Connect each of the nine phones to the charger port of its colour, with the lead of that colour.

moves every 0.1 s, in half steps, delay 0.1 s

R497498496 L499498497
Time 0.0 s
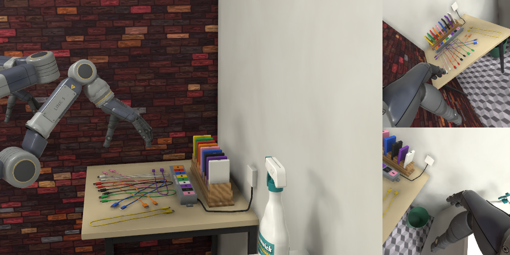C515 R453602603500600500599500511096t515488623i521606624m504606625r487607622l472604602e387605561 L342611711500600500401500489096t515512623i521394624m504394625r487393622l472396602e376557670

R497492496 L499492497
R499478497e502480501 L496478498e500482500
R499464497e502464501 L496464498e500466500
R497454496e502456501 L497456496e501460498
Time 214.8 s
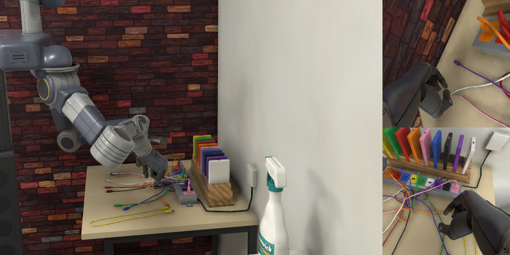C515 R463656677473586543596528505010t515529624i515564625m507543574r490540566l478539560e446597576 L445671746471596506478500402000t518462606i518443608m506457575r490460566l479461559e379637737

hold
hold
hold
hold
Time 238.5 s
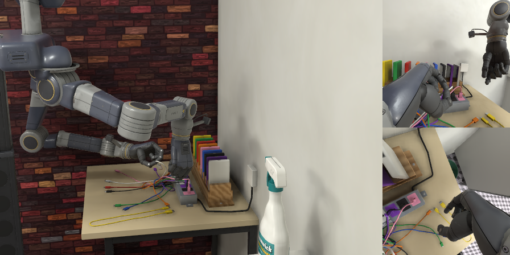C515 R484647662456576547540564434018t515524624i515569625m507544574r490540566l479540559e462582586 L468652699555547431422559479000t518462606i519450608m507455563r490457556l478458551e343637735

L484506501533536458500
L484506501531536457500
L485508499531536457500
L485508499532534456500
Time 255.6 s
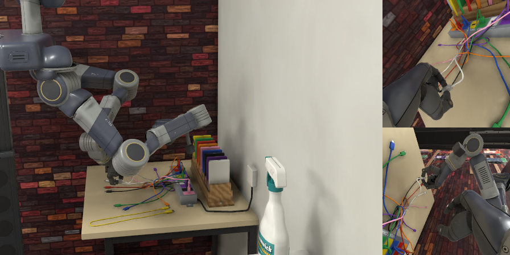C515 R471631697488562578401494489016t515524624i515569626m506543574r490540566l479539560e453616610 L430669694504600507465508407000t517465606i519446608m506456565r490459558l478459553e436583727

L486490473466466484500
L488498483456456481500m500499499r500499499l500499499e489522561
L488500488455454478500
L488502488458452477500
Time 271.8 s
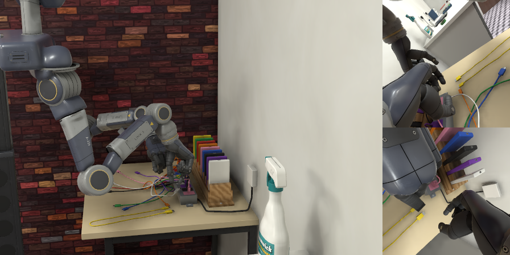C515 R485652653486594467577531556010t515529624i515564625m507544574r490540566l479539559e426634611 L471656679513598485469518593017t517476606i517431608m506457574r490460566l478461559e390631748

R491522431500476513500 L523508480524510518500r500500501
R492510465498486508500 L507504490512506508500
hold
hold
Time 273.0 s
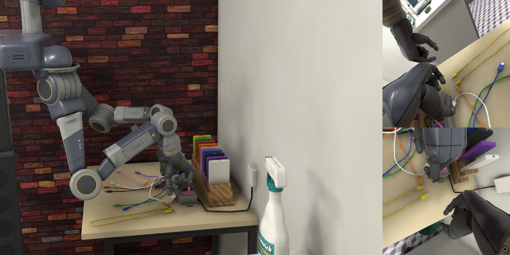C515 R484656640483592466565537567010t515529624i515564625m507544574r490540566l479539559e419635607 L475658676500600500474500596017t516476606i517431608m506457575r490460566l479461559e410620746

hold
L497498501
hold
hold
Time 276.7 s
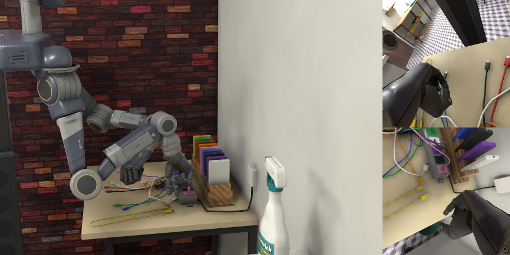C515 R484656640483592466565537567010t515529624i515564625m507544574r490540566l479539559e420635607 L443668687501600500573500568000t518460606i520449608m506457571r490460563l479461557e407621750

L455518529501530503500r499499498
L457524530500528500500
L459532529500524500500
L467540522500516500500e486500515
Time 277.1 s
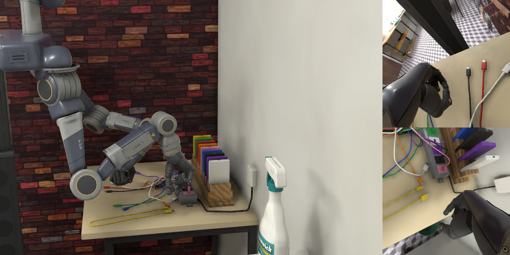C515 R484656640483592466565537567010t515529624i515564625m507544574r490540566l479539559e420635607 L434672693500600500587500549000t517460606i520449608m506457569r490459561l479460555e402623753

L479542516500508500500
L489528508t500499499
L495510502502502501500
hold
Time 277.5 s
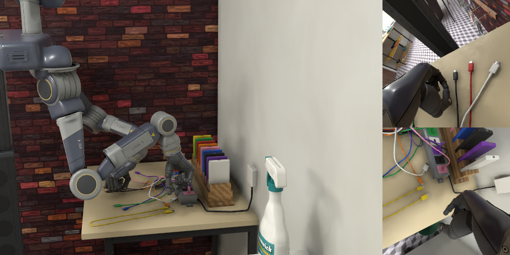C515 R484656641483592466565537567010t515529624i515564625m507544574r490540566l479539559e419635607 L429680697500600499591500542000t517460606i520449608m506457569r490459561l479460555e399623755

hold
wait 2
L500498500
hold
L498500499
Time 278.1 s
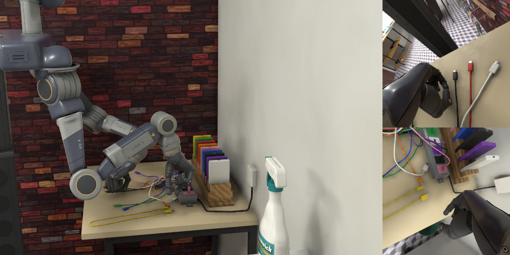C515 R484656641483592466565537567010t515529624i515564625m507544574r490540566l479539559e419635607 L429680697500600500591500542000t517461606i520449608m506457569r490459561l479460555e400623755

L498500499
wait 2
L504472495500494500500t500499499i500500499
L512448488500488500500t500504501i499494500m500500502r500500502l500500502
L522448482498484499500t500510500i498487500m500500505
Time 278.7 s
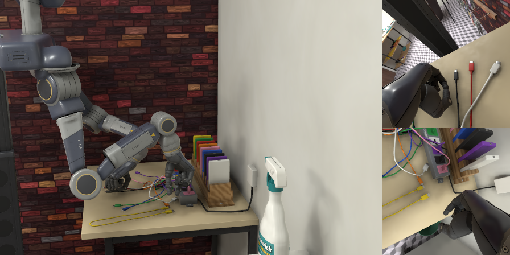C515 R484656640483592466565537567010t515529624i515564625m507544574r490540566l479539559e419635607 L430678696500600500590500543000t517461606i520449608m506457569r490459561l479460555e400623755

L529460476500478500500t500511502i498486500m500500502
L540470468500472500500m500500502r500500502l500500502
L547474463500468500500t500503500m500500502r500500502
L552478461498462499500t500501499r500500502
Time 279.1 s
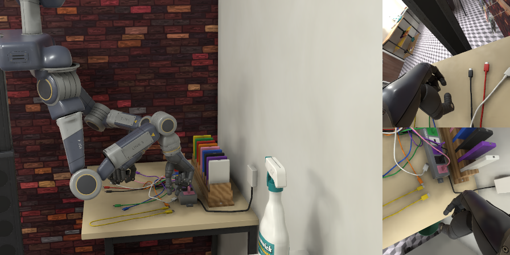C515 R484656641483592466565537567010t515529624i515564625m507544574r490540566l479539559e419635607 L436669691500600500582500557010t517471607i518435608m506457572r490459563l478460557e405620754

L557482461499460497500i500501500r500500502
L558486463501460498500i500501500l501501501
L558492466500458500500
L559500469498456499500
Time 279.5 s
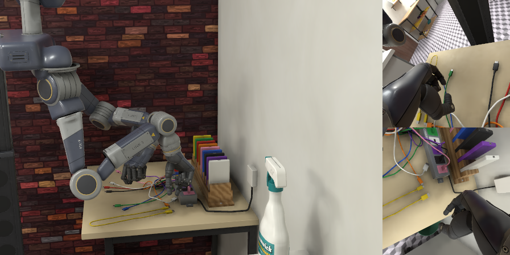C515 R484656640483592466565537567010t515529624i515564625m507544574r490540566l479539559e419635607 L449665683500600501562500578011t517472606i518434608m506457574r490459565l478460559e411618749

L561506474499456497500
L564512477499456497500
L560518482501460498500
L544530488501470498500
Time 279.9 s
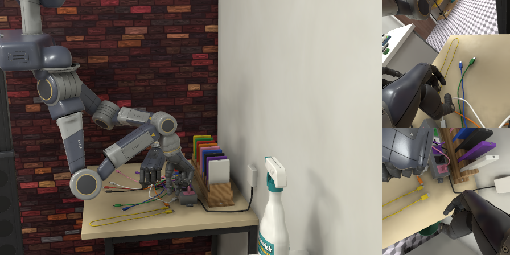C515 R484656640483592466565537567010t515529624i515564625m507544574r490540566l479539559e419635607 L463666676500600500533500594011t517472606i518434608m506457574r490459566l479461559e414616745

L528540493499480497500
L512554497499488497500
L502558501
L497538501
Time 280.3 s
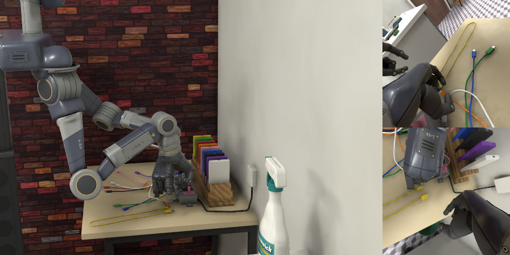C515 R484656640483592466565537567010t515529624i515564625m507544574r490540566l479539559e419635607 L470675674500600500517500599011t517472606i518434608m506457574r490459566l479461559e415617742

L497512501
L497500501500500500500
hold
hold
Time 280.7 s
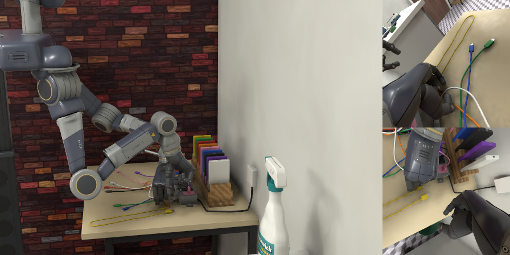C515 R484656640483592466565537567010t515529624i515564625m507544574r490540566l479539559e419635607 L470680674500600500516500599011t517472606i518434608m506457574r490459566l479461559e414618740

L499500502t500495500i500505500
hold
L497500501
Li500505500
Lt500499500i500505500
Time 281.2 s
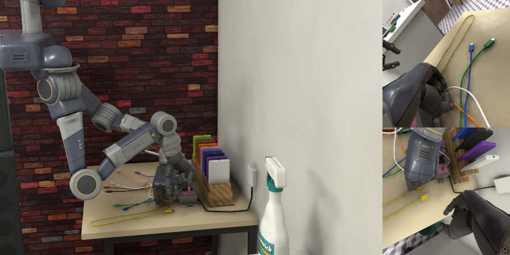C515 R484656640483592466565537567010t515529624i515564625m507544574r490540566l479539559e419635607 L470680674500600500516500599005t517467606i518439608m506457574r490459566l479461559e414618740

Lt500498500i500505500
Lt500497500i501505500
Lt500497500i501505500
Lt500497500i501505500
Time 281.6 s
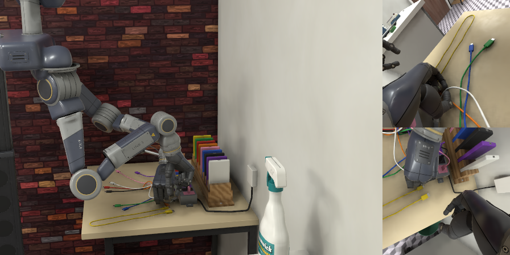C515 R484656640483592466565537567010t515529624i515564625m507544574r490540566l479539559e419635607 L470680674500600500516500599000t517465606i519445608m506457574r490459566l479461559e414618740

Lt500497500i500505499
Lt500497500i500505499
L497492501t500495499i501505498
L497482501t500495499
L495468502t501497498i501504497
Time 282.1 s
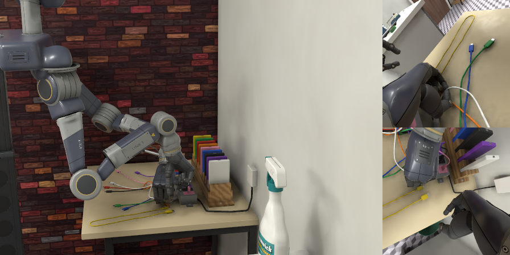C515 R484656640483592466565537567010t515529624i515564625m507544574r490540566l479539559e419635607 L470680674500600500516500599000t517463607i519448609m507457574r490459566l479461559e414618740

L493458501500504500500t501494496i501506495m500500497r500500498l500500498
L488458503500508500500t501492495i502509494r500500497
L480462506500512500500m500500497l501500497
L464470510500522500500i502508495m500500497r500500497e493504510
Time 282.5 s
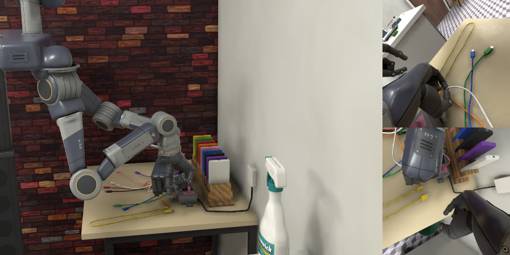C515 R484656640483592466565537567010t515529624i515564625m507544574r490540566l479539559e419635607 L469672674500600500519500598000t518463606i519449608m507457572r490459564l478461558e415616743

L449476513500532500500m500500497r500500497l501499498
L442484519500536500500m500500497l501499498
L440490523500538500500m500500497r500500497l500500498
L444496524499538502500m500500497l500500498
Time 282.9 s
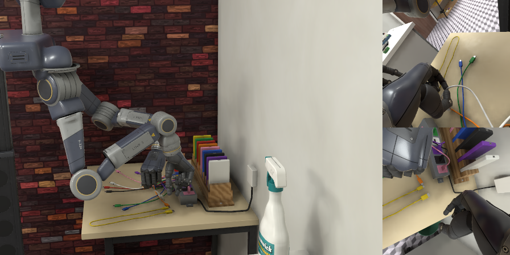C515 R484656640483592466565537567010t515529624i515564625m507544574r490540566l479539559e420635607 L460667677501600500539499592000t518463606i519449608m507457568r490459561l479460555e412618746

L448500526499538502500m500500497r500499497l500500498
L449506529502536501500m500500497l500499498
L450508531502536501500m500499498r500499498
L452510535500536500500m500499498r500499498l500499499
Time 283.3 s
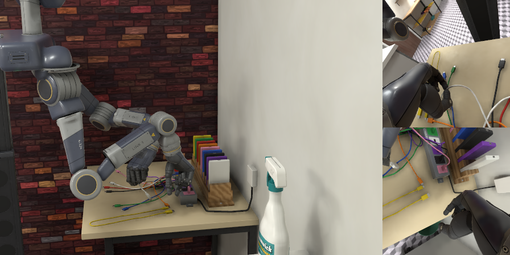C515 R484656640483592466565537567010t515529624i515564625m507544574r490540566l479539559e420635607 L448667683501600500563500577000t518463606i519449608m507456565r490459558l479460552e410619749

L453512533499534502500l500499499
L454514531501532503500m500499499r500499499
L454516531502530501500r500499499
L457522530500528500500
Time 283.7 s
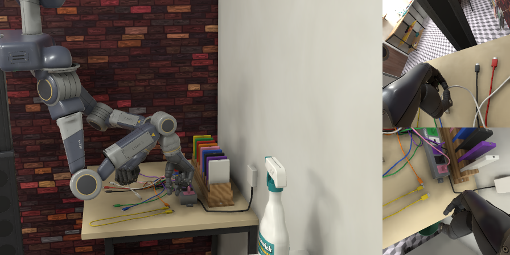C515 R484656640483592466565537567010t515529624i515564625m507544574r490540566l479539559e420635607 L438670690500600500581500558000t518463606i519449608m507455563r490458556l478458551e406620753

L459532529500526500500
L469540523500516500500
L478542514500508500500
L488528507
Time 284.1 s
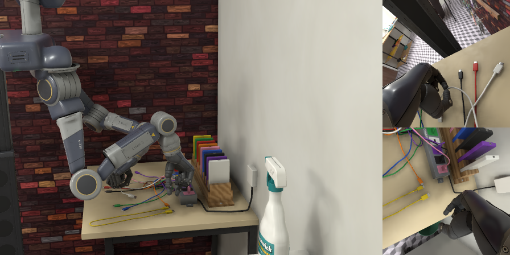C515 R484656640483592466565537567010t515529624i515564625m507544574r490540566l479539559e420635607 L430677696500600500590500543000t518463606i519449608m507455563r490457556l478458551e401622755

hold
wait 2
Lt500493497i501506496m500500501r499500501
Lt500500499i500497498m500502503r500501504l501502502
Lt500508500i499488500m499501506r500502508l501503505
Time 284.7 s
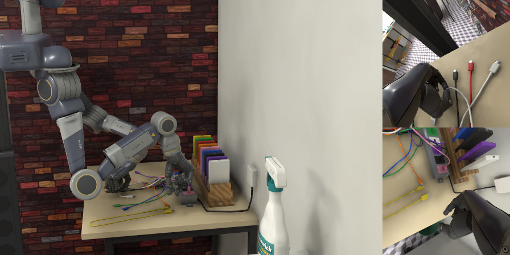C515 R484656640483592466565537567010t515529624i515564625m507544574r490540566l479539559e420635607 L429680697500600500591500542000t518463606i519448608m507455563r490457556l478458551e400623755

Lt500511502i498485500m500501506r500501505l501502508
Lt500511502i498487500m500500505
Lt500505500i499494500m500500506r500500502l500500503
Ll500500501
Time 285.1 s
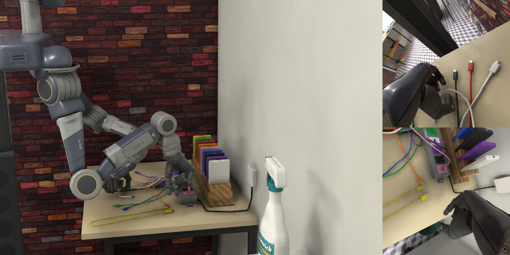C515 R484656640483592466565537567010t515529624i515564625m507544574r490540566l479539559e420635607 L429680697500600500591500542013t517473608i517433608m507456570r490459562l479461559e400623755

Lr500500502l500500501
Lr500500502
L498498499m500500501
L498494499
L500490500r500501501
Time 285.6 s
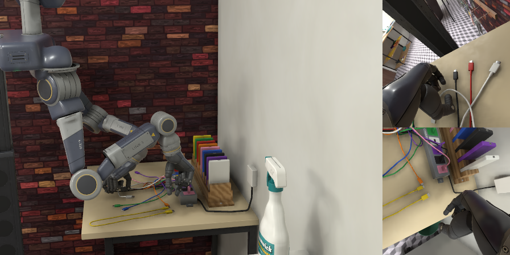C515 R484656640483592466565537567010t515529624i515564625m507544574r490540566l479539559e420635607 L429680697500600500591500542014t518473607i517433608m506456574r490459565l479461560e400623755

L499482502e499500497
L497470501
L506462496500488500500
L524458487499468502500
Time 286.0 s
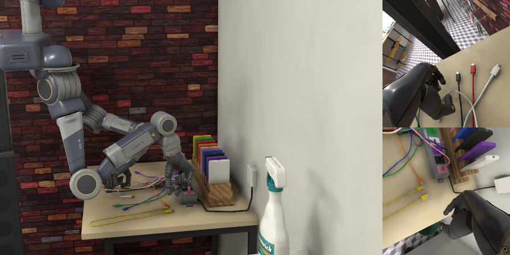C515 R484656641483592466565537567010t515529624i515564625m507544574r490540566l479539559e419635607 L429675697500600500590500543014t518473607i517433608m506456574r490460566l479461560e400623755

L535468483496454503500
L535488483495450502500
L529500485494450504500
L528504487496450503500
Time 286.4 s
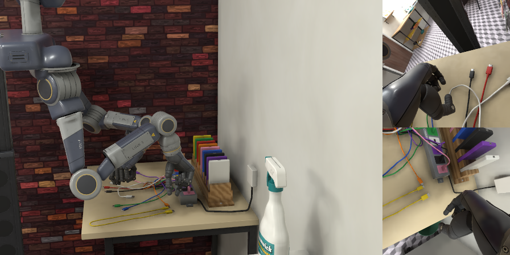C515 R484656640483592466565537567010t515529624i515564625m507544574r490540566l479539559e419635607 L436670694499600498574502567014t518473607i517433608m506456574r490460566l479461560e399623756

L528504487496450503500
L529504485496450503500
L527504484495450502500
L529504485496450500500
